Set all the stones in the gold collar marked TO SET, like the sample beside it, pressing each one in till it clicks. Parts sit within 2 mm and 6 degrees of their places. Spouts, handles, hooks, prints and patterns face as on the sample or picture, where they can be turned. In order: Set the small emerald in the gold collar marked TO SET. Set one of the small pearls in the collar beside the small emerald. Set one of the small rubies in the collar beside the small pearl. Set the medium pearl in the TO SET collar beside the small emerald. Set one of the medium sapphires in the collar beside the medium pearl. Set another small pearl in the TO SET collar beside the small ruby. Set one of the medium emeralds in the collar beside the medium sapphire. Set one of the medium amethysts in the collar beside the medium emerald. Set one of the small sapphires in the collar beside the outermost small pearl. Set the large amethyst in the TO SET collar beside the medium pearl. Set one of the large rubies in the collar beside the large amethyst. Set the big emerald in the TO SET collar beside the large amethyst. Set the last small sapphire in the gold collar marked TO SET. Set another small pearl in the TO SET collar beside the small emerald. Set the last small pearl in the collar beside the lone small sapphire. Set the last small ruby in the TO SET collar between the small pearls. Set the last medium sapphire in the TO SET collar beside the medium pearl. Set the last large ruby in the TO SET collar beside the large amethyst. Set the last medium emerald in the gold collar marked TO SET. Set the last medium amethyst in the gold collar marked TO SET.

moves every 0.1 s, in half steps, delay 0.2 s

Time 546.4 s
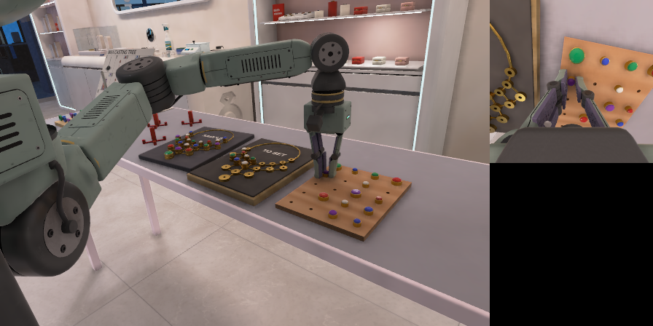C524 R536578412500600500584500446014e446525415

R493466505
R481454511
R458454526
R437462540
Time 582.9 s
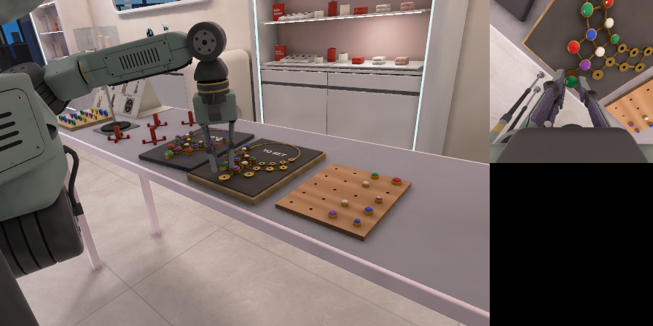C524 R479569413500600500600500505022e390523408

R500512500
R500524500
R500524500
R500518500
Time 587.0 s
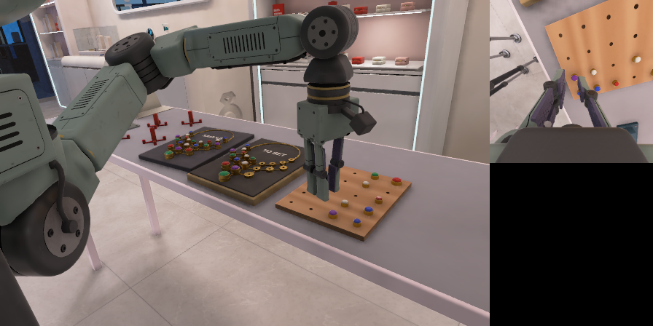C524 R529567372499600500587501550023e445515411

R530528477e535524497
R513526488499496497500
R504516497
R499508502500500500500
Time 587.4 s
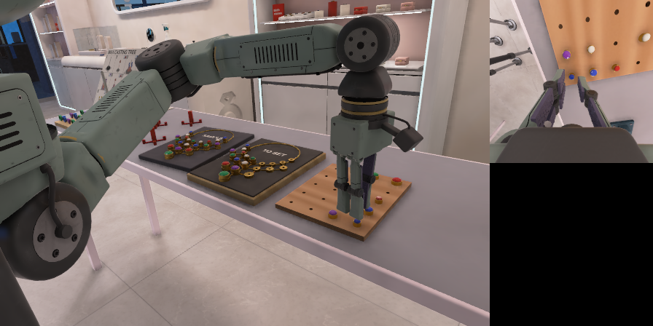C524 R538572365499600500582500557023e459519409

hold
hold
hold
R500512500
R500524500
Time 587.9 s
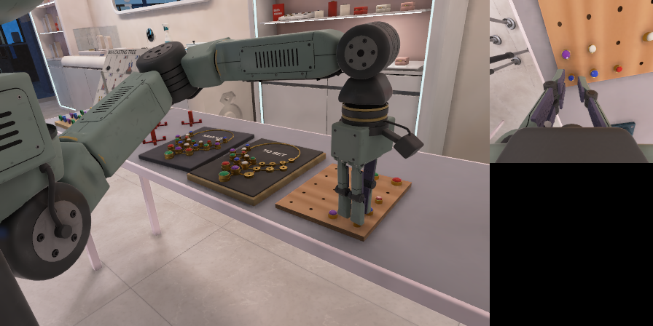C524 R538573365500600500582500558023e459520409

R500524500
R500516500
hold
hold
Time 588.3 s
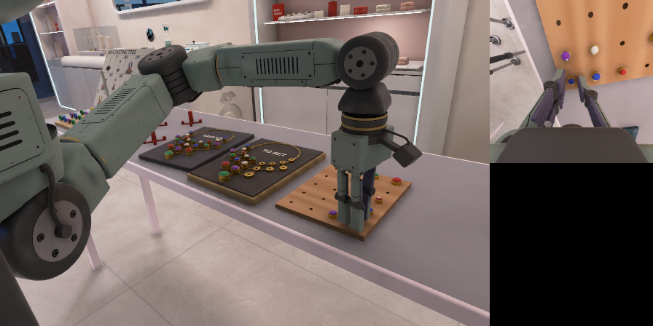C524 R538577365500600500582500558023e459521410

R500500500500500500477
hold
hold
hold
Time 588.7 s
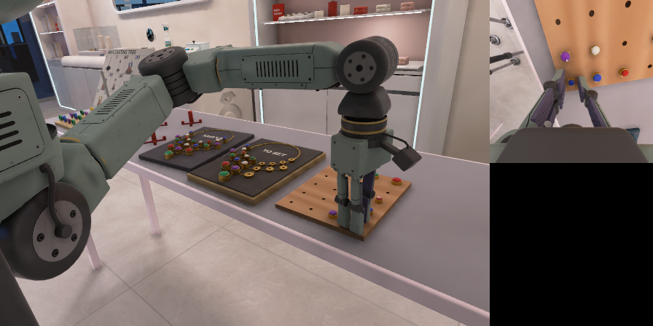C524 R538578365500600500582500558020e459522410

hold
hold
hold
hold
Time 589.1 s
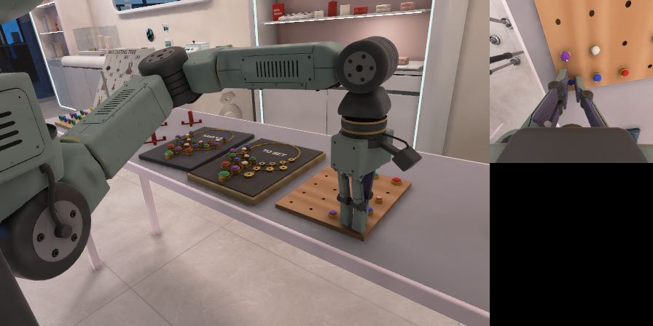C524 R538578365500600500582500558011e459522410

R500498500
R500490500
R501480503
R497464510
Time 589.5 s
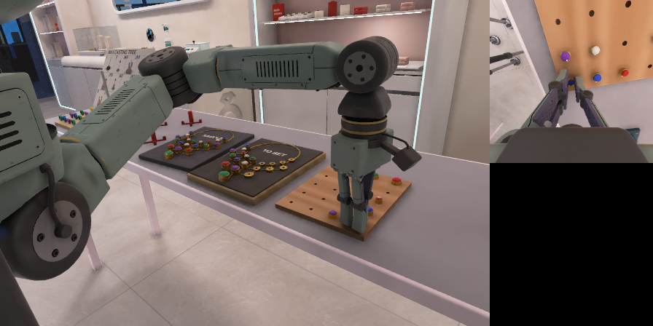C524 R538578365500600500582500558011e459522410

R494452521
R485452551
R476464578
R471480597
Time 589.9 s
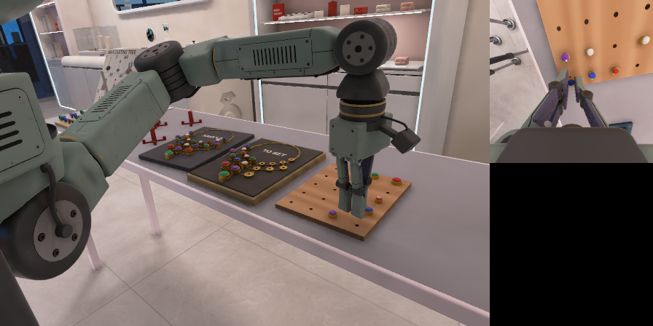C524 R537571367500600500582500558011e458519409

R469492605
R469498605
R469500605
R469502605
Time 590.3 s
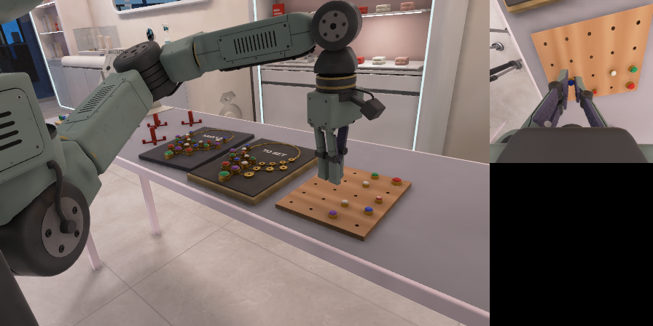C524 R531565386500600500582500558011e446519413

R469502605
R471500602
R471500597
R475504584
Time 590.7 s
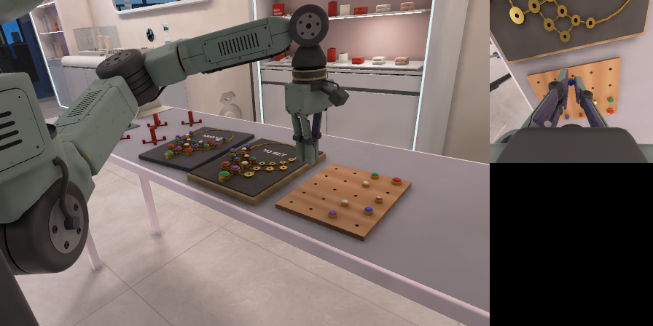C524 R525565409500600499582501558011e436522416

R483510561
R490514538
R495514518
R499510506
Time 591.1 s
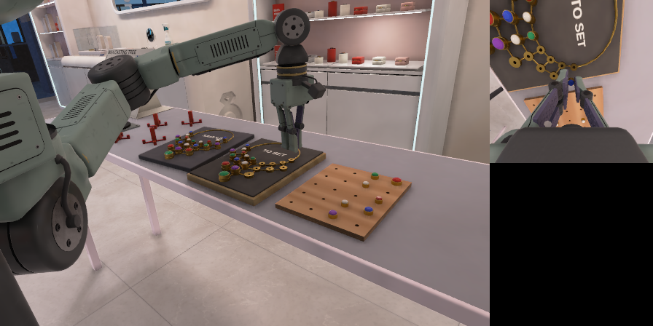C524 R520566427500600499582501558011e432524417

hold
hold
hold
R500512500
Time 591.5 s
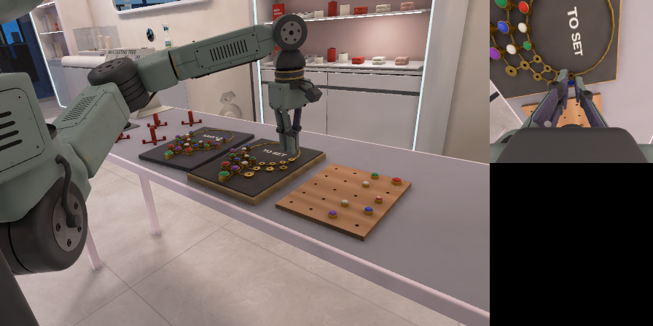C524 R519569430500600500582500558011e431525417

R500524500
R500524500
R500516500
R500516500
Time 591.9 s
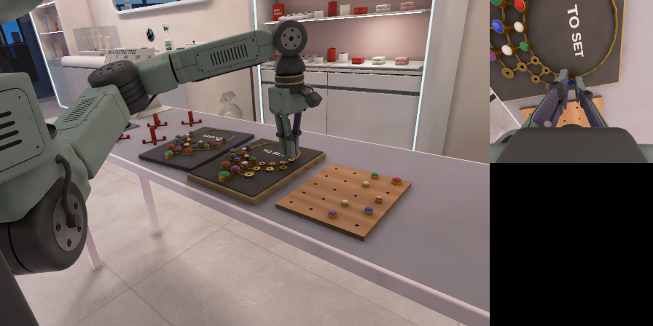C524 R519572430500600500582500558011e431526417

R500520500
R500520500
R500524500
R500526500
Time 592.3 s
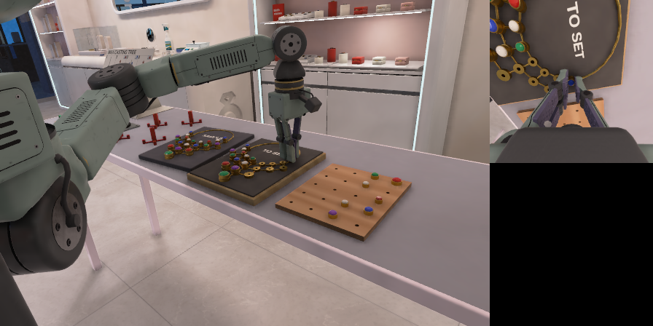C524 R519574430500600500582500558011e431528418

R500524500
R500512500
R500502500
R500498500
R500496500
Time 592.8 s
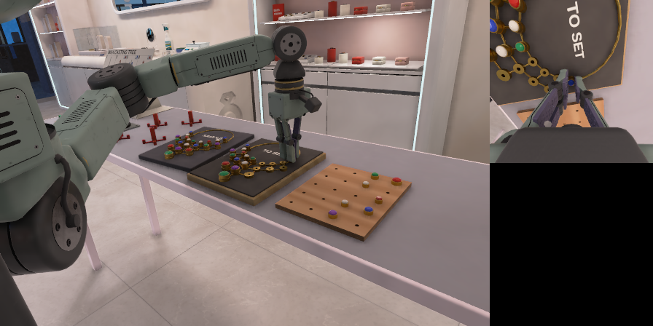C524 R519574430500600500582500558011e431528418

hold
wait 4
R500496500500500500510
R500496500500500500507
hold
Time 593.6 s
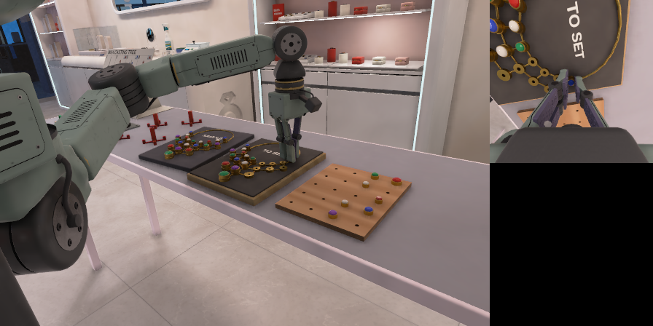C524 R519574430500600500582500558011e431528418

hold
R501496498
R501486498
R508478493500496500500
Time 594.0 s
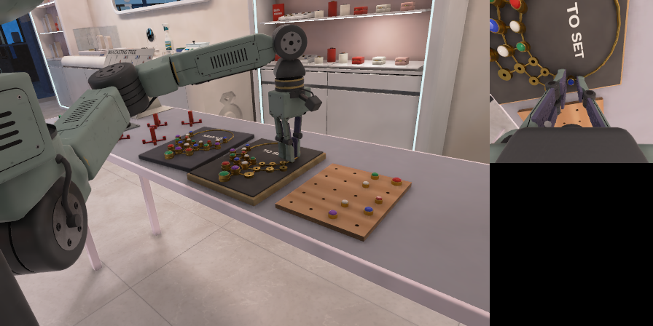C524 R519573430500600500582500558018e431527418

R521474481500490500500
R536476464500482500505
R552484450500472500500
R561492441500468500500
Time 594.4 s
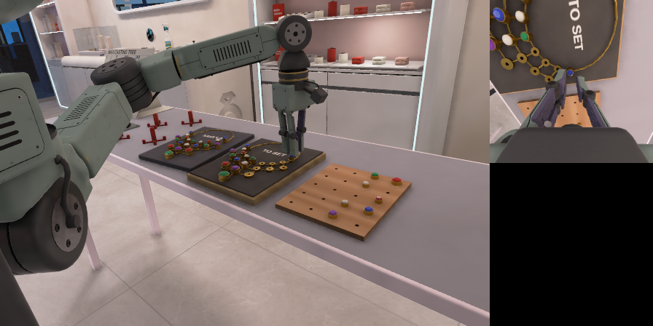C524 R522568427500600500579500562018e433525417

R562496440500468500500
R565500439501466498500
R565500439501466498500
R563502438500466500500
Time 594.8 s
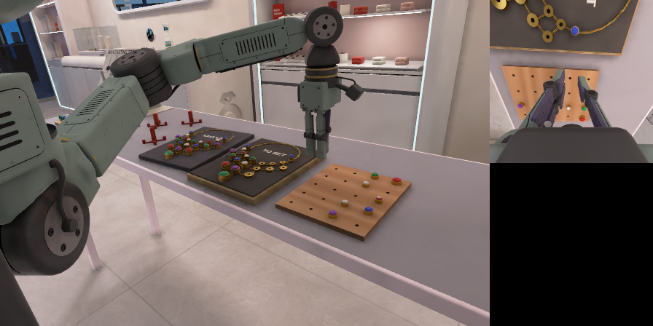C524 R535567414499600500562500578023e445522414

R562506440500468500500
R552514450500472500500
R539524464501476498500
R522528480499484497500
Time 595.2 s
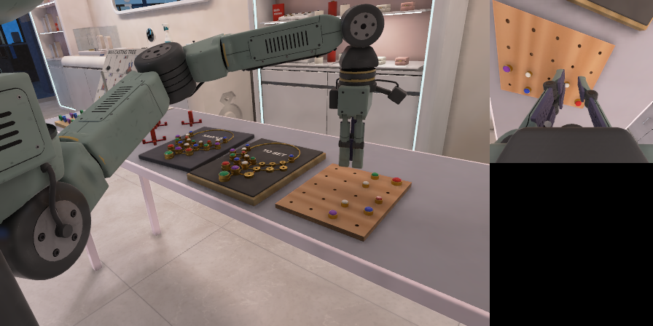C524 R548568401499600500541500591023e458520410

R509524491
R501516498
hold
R500500500
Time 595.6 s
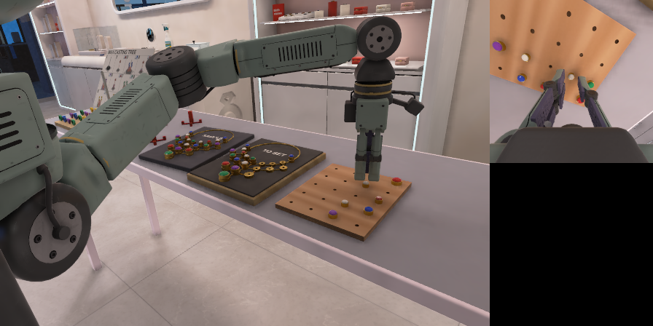C524 R552573397500600500532500595023e463522408

hold
hold
R500512500
R500524500
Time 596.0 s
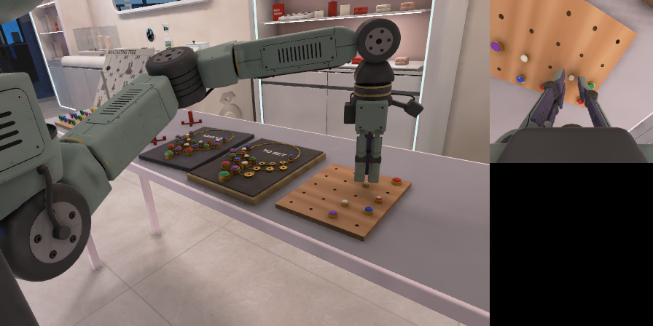C524 R552573397500600500532500595023e463522408

R500526500
R500516500
R500508500
hold
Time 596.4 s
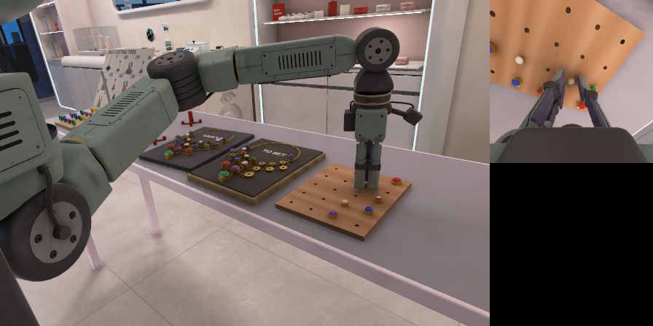C524 R552577397500600500532500595023e463524409

hold
R500500500500500500477
hold
hold
hold
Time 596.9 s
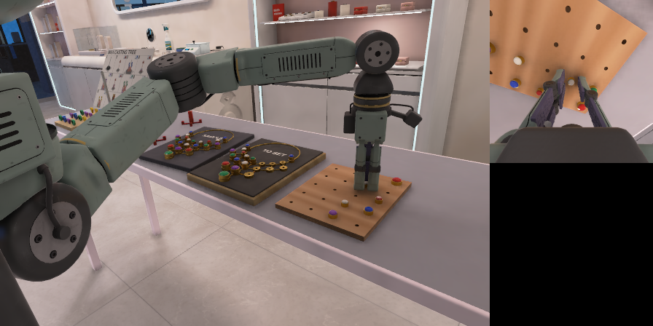C524 R552578397500600500532500595023e463524409

hold
hold
hold
hold
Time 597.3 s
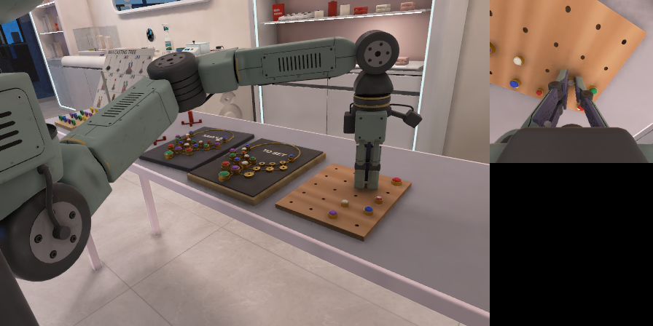C524 R552578397500600500532500595011e463524409

hold
hold
R500496500
R500488500
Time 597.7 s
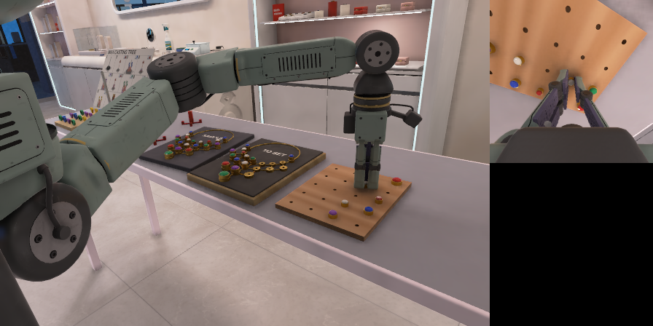C524 R552578397500600500532500595010e463524409

R496474503
R490458506
R474452516
R450456528
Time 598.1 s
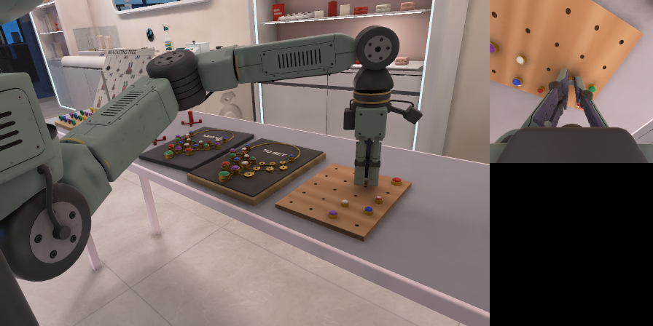C524 R552575397500600500532500595010e463523409

R430468541
R420484547
R417496548
R414500551e419506517
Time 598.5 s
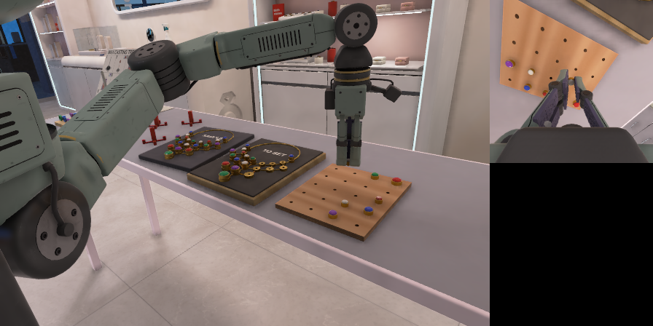C524 R542566403501600500532500595010e453518411

R414500551e421510514
R412500550
R415500549
R417500550
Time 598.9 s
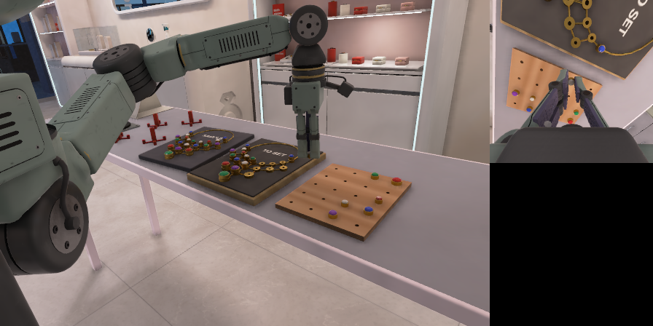C524 R524566414501600500532500595010e435519415

R426504543
R440508535
R460510522501500503500
R478514513
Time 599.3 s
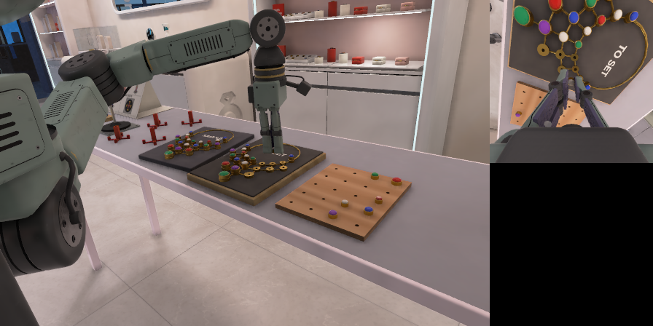C524 R505566425501600500532500595010e415522415

R493514505
hold
hold
hold
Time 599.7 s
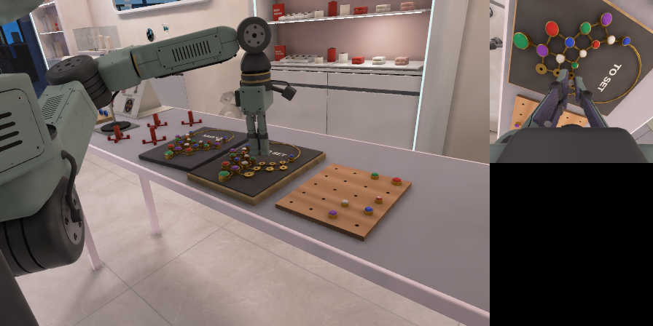C524 R501568427500600500532500595010e413523415

R500512500
R502524501
R501524503
R500516500
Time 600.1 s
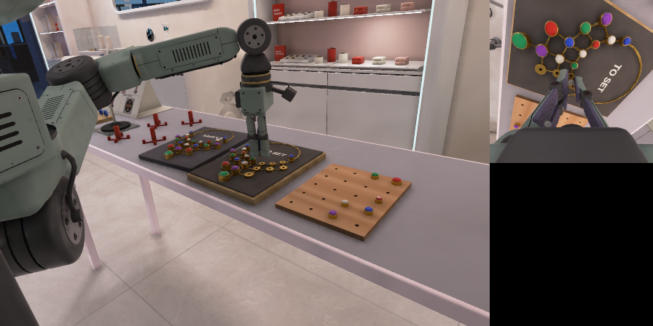C524 R501569427500600500532500595010e413523415

R498516499
R500520500
R500520500
R499524502
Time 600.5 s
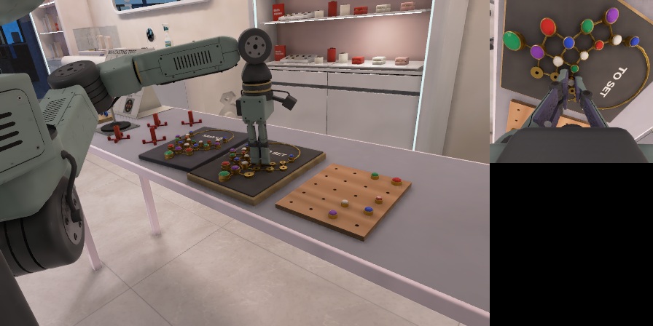C524 R501574427500600500532500595010e412525416

R499526502
R499524502
R499512502
R499502502
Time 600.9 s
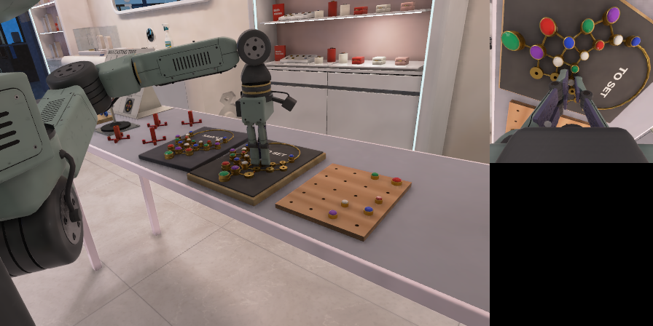C524 R501574427500600501532499595010e412525416

R500498500
R500496500
hold
hold
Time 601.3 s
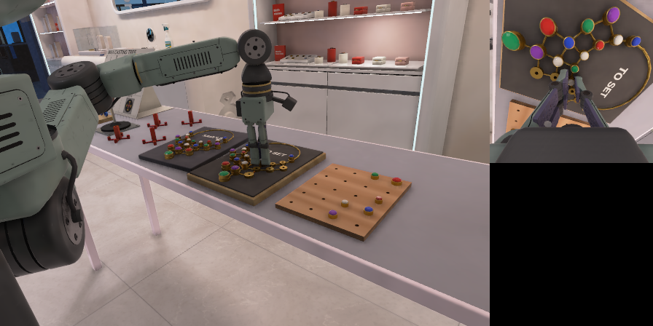C524 R501574427500600500532500595010e412525416

hold
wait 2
R499496502500500500510
R499496502500500500507
hold
